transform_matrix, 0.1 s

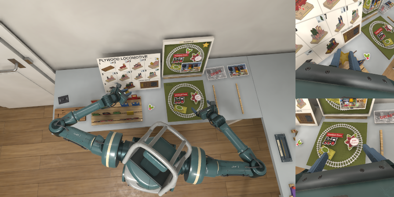R 440 -264 121, 59 39 -71, 57 -82 2, 110. L 439 239 153, 59 -39 -70, -55 -83 0, 25. Base. Camera 40 20 1398, 29 6 -96, 18 -98 -1
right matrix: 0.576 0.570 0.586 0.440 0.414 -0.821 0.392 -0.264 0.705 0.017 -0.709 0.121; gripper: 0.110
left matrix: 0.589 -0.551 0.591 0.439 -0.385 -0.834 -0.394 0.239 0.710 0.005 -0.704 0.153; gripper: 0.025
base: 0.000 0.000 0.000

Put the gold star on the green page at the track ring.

right matrix: 0.576 0.571 0.586 0.440 0.414 -0.821 0.393 -0.264 0.705 0.016 -0.709 0.121
left matrix: 0.564 -0.602 0.565 0.448 -0.423 -0.798 -0.429 0.182 0.709 0.003 -0.705 0.153; gripper: 0.020
